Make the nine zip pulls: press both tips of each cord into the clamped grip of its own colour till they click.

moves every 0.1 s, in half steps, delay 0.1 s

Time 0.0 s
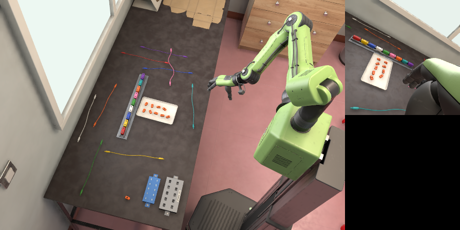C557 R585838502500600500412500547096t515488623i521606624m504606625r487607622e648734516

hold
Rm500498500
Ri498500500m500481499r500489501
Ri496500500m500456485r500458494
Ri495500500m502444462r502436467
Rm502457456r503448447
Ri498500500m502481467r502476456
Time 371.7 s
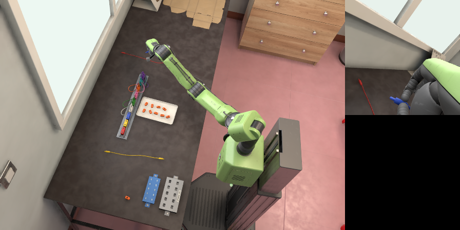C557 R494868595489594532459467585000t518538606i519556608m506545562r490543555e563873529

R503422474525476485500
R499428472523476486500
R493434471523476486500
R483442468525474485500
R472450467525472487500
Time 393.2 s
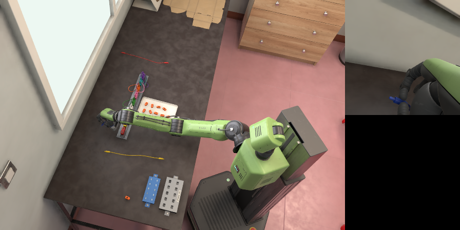C557 R438902491475597501426480564000t517539606i523556607m507545563r489543555e536888479

R562464552536492496500
R561466550536492496500t504513492i499488492
R563470546536492496500
R563474542536492496500
R562478536536492496500i503489493
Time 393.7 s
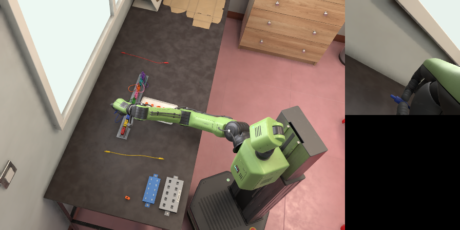C557 R455893506476592532421463549000t519539606i519556607m507545562r489543555e548891497

R559482530536492496500
R557484526536490496500
R555486524536490496500
R552486521536490496500
R548488515536490494500
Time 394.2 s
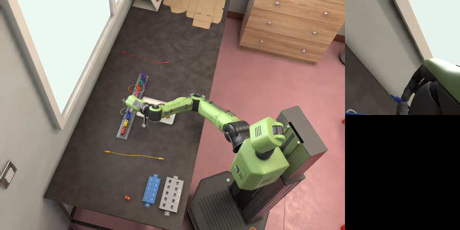C557 R470888515475576559416452526000t519539605i519556607m507545562r489543555e563883517

R541490510533490493500
R535494506533490491500
R526496503533490491500
R518498498533488489500
R507502491531486487500
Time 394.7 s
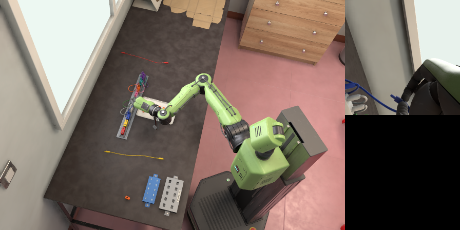C557 R480885518472555578412453502000t519539605i519556607m507545562r489543555e569855529

R497506486529484485500
R488510483529482485500
R480512480526480483500
R474514479522478482500t502512493i503488492
R470516479520476480500
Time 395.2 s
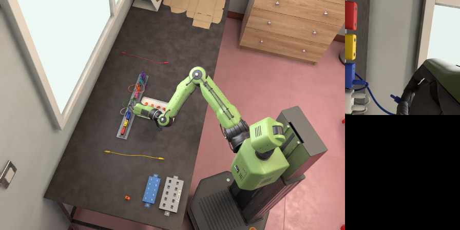C557 R477886513465537586408469476000t519539605i519556607m507545562r489543555e560833523

R469516477518476478500
R467514477518474478500
R467514477516474478500
R470516479514478480500
R478522484509486487500
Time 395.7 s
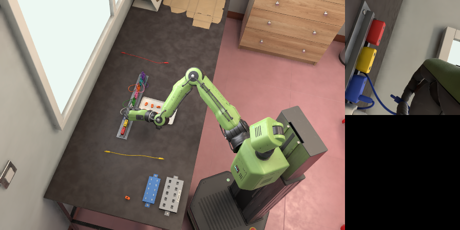C557 R468890507452531582413493452000t519539605i519556607m507545562r489543555e554827517

R489530491505494491500
R496532496502500496500
R500528498500502500500
R500516500
R500506500
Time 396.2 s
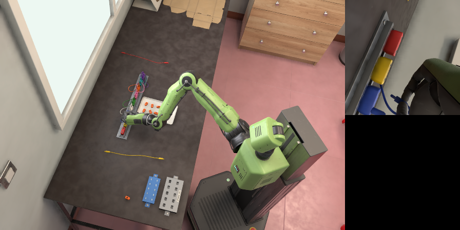C557 R465898506451531581414499448000t519539605i519556607m507545562r489543555e546824509

hold
hold
R504504504506500495500t501514491i503486490
R505510508511498493500t502517489i504483488
R503514506t502518488i504483487
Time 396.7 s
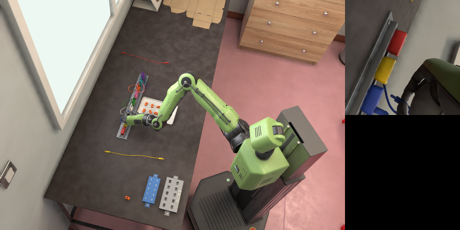C557 R466899506451529582415502448000t519539605i519556607m507545562r489543555e545824508

R500516500504500498500t502519488i504481487
R502514498
R502510498
R502508498
R502508496
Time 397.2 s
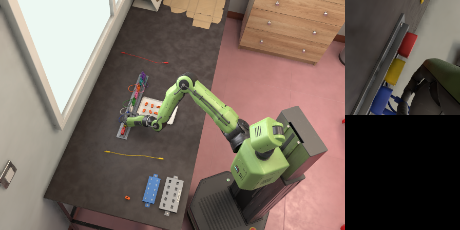C557 R466902507451528583415505448000t519539606i519556608m507545562r489543555e543825506

R502506496
Ri504481485
hold
hold
R502504498t505525481i506476478
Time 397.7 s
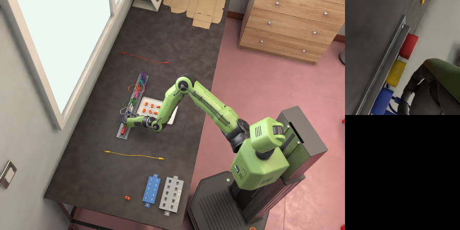C557 R466903506451528583415505448000t518539606i519556608m507545562r489543555e542825505

R502506498t505526479i506474476
R504508498t505528478i507473475
R504510500
R504512500
R504514500
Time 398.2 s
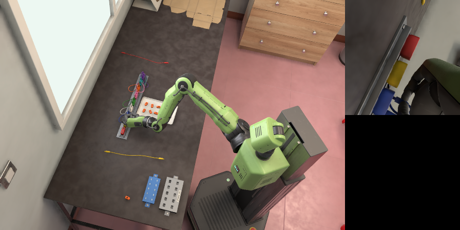C557 R466903506451527583415505448000t517540606i518557608m507545562r489543555e541825504

R504516500500502500500
R504514502t506525479i508472474
R504514502500500498500
R504514502
R504516502
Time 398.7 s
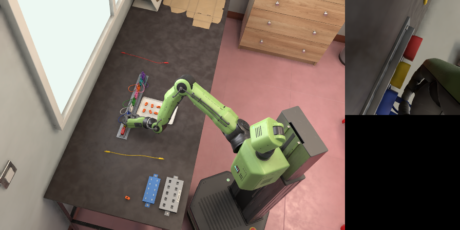C557 R466904506452527583414504449000t517541606i518558608m507545562r489543555e540826503

hold
R502516500
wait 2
R502508500
R502502500t505520486i506476482
R504500500t502507496i502490495
Rt500499500i500501500
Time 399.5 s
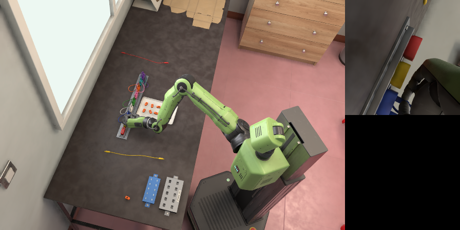C557 R466904506452528583414504449000t517541606i518558608m507545562r489543555e540825503

Rt500498500i500502500
Rt500497500i500503500
Rt500495500i500504500
Rt500491500i499507499m500499505r500498505
Rt500492501m500498507r501499505
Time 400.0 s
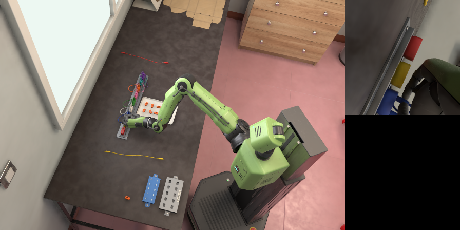C557 R467904506452528583414505449001t517538606i518562609m507545562r489543555e541825504

Rt500494500i499502499m500499508r501499505
Ri500498500m500500506r501499506
Rm500500505r500499505
Rr500499504
Rr500500502
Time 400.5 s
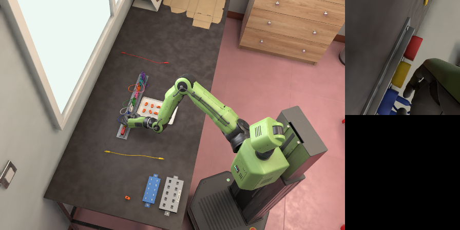C557 R467904506452528583414505449009t517530606i517565608m507544572r490540564e541825504

hold
hold
R509490485500498500500
R519478468500496500500
R520462464498492500500
R519452466494490499500
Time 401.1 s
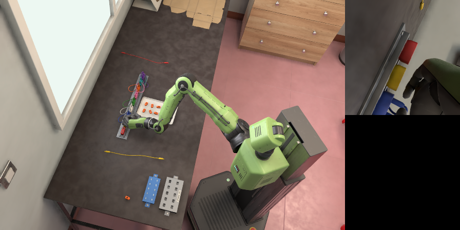C557 R469902503450528582415505447009t517530606i517565608m507543574r490540566e542824505

R516456464492490499500
R512468465490490499500
R505482475494492499500
hold
R500498500500500500500
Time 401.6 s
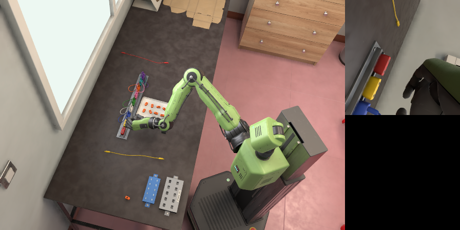C557 R472893494444534576420502440009t517530606i517565608m507543574r490540566e552824514

hold
hold
B495500507
B487500519
R502498498 B478499533
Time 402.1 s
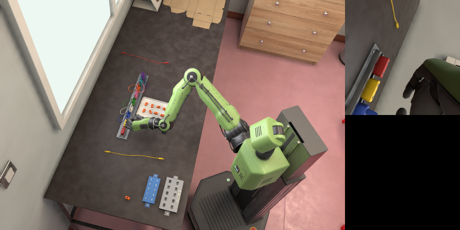C557 R472893492443534575421502439009t517530606i517565608m507543574r490540566e552824514

B469499546
R502498496 B462498555
B456498564
B452497570
R500500500 B449497574
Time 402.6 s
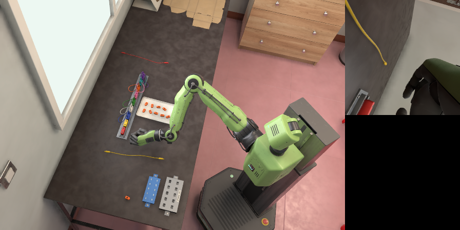C557 R478893467429533562435502424009t517530606i517565608m507543574r490540566e551823504

R500500498 B449496576
B450496574
B452497569
B457497560
R500498502 B463498553
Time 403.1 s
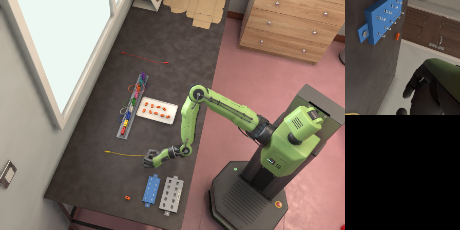C557 R495893435415533540458502409009t517530606i517565608m507543574r490540566e555823490

B470498543
B479499531
R498500500 B488499517
R496500502
hold
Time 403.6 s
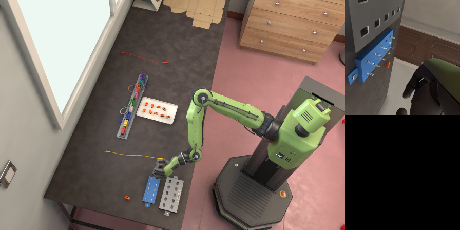C557 R505893423411533530469502405009t517530606i517565608m507543574r490540566e558823484

hold
R502500498
hold
hold
hold
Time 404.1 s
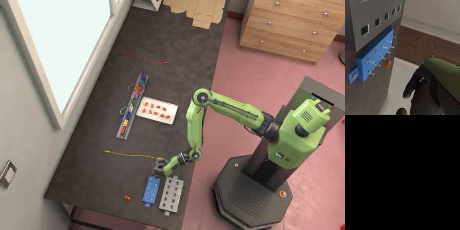C557 R505893423411534530469502405009t517530606i517565608m507543574r490540566e558823485

R493504493495496494500
R484508486491494487500
R478512482486490483500
R474514479486488479500
R474514479483486476500
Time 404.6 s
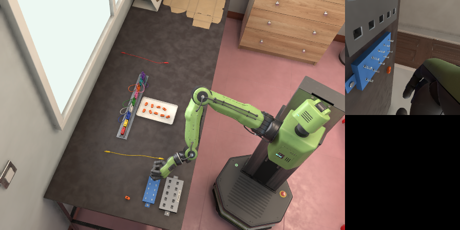C557 R501896420413544522474498403009t517530606i517565608m507543574r490540566e559824487

R472514479481486474500
R472514483483488472500
R474514487485488471500
R481514490487486469500
R483510494487486467500
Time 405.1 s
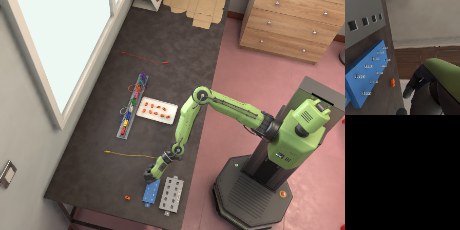C557 R494901414426567504484488402009t517530606i517565608m507543574r490540566e559826489

R488508499489488467500
R492508505491490467500
R495506509493490467500
R499502514495490466500
R502500518497490466500
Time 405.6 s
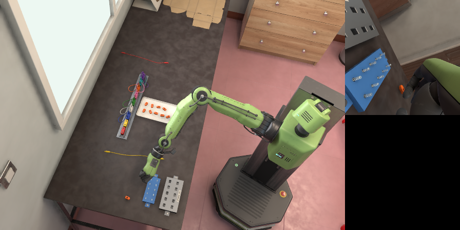C557 R492903415450586490490483402009t517530606i517565608m507543574r490540566e559826489

R506498523496492464500
R511496527498492464500
R515496531498494464500
R517496532500494466500
R522496536502494466500
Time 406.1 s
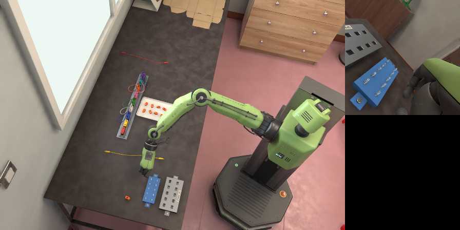C557 R496903422482597485491483402009t517530606i517565608m507543574r490540566e558827488

R524498540504494463500
R529502543504496463500
R533508547506496463500
R535516551508498465500
R537522550509498467500
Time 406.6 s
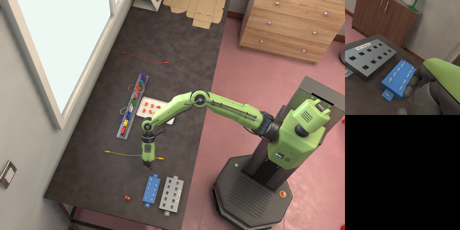C557 R505904434515598489491490401009t517530606i517565608m507543574r490540566e558830487

R539528548509498469500
R535528543509498475500
R528528533508500481500
R516530518505500493500
R507530505502500504500
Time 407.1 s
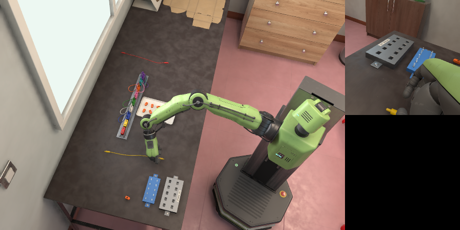C557 R514911445537593496490499401009t517530606i517565608m507543574r490540566e557835488

R500518500
hold
hold
hold
R500506498500500502500
R500512496500498504500
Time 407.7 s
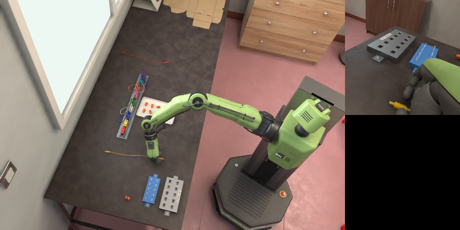C557 R515915445535594496490500400009t517530606i517565608m507543574r490540566e557836489

R500514498500498504500
R500512500500500504500t500502501i500497500
R502508500500500504500t501503499i501496498
R502508500500500504500t500502500i500498500
Rt501504498i501496498m500500499r500500499
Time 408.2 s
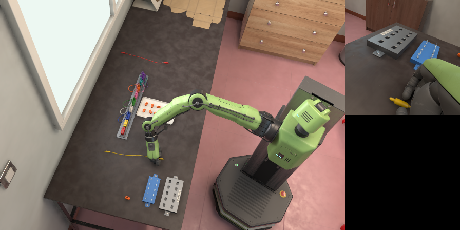C557 R514918445531595497491500400006t517532606i518562607m507543574r490540566e557836489

Rt501508497i501492497m500500497r500500497
R500504498t501512495i502488494
Rt501512495i502490495m500500497r500500497
Ri502491496m500500497r500500497
Rt501508497i502492497m500500497
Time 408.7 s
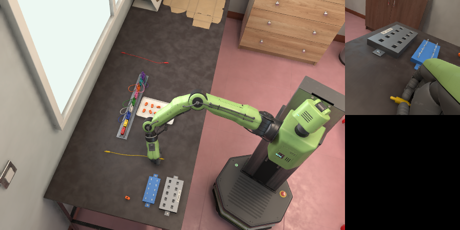C557 R514918445531595497491500400000t518538604i519557605m507543570r490540562e557836489

Rt501509496i502490495m500500497r500500497
Rm500500497r500500497
Rt501511495i500488494m500500497
Rm500500497r500501498
hold
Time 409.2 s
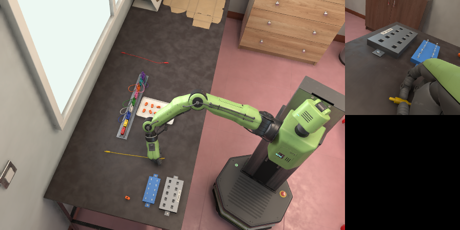C557 R514918445531595497491500400000t518538605i522556607m507543566r490541558e557836489

hold
Rt502512494i499488493m500501499r499501499
hold
hold
R498504502
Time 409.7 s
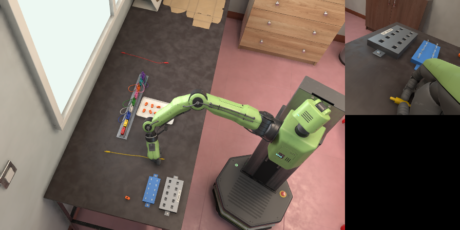C557 R515918445531595497491500400000t518538605i519556607m507544563r489542557e557836489

R498498502500502498500
R498486502499502494500
R498472500497500492500t502511494i503489493m500501499r500501499
R496458496492498497500t501506497i501493496
R489448491486498501500t501504498i501495497
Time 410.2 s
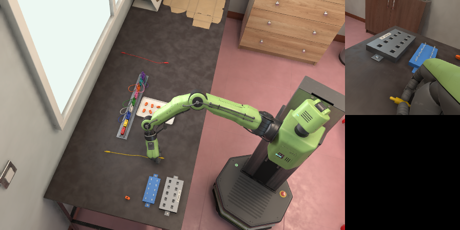C557 R514914445534594495490498400000t518538605i519556607m507545563r489543556e557836489

R483438488479498508500
R478432486471496513500
R476426484468496517500
R476426482468498519500
R476426480468500521500
